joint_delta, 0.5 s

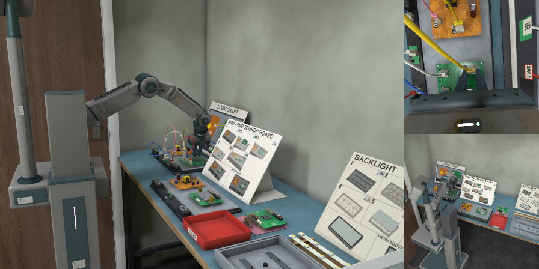R joints 83 59 8 68 16 53 86, 262 -628 874, 34 3 -94, 9 -100 0, 19. Torso joints 547. Base. Camera -1560 -15 1431, 92 -32 -23, -33 -94 0

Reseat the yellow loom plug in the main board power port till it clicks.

R501495501499502505500481 B500500500
